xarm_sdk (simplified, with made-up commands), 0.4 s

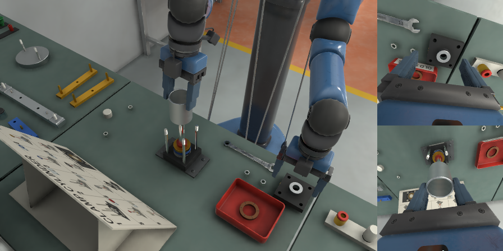R 548 39 1087, 17 0 -99, 0 100 0, 56. L 472 342 913, 6 -3 -100, -7 100 -3, 94. Base. Camera 977 389 1599, -54 -41 -74, -59 80 -1
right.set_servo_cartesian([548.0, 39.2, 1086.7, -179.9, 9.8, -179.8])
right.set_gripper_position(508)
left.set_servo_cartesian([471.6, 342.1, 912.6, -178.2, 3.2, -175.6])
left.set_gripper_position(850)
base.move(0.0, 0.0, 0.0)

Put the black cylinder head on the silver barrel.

right.set_servo_cartesian([547.8, 38.9, 1087.3, -179.9, 9.9, -179.8])
right.set_gripper_position(420)
left.set_servo_cartesian([471.1, 349.5, 912.1, -180.0, 1.9, -179.5])
base.move(0.2, -0.1, 0.0)
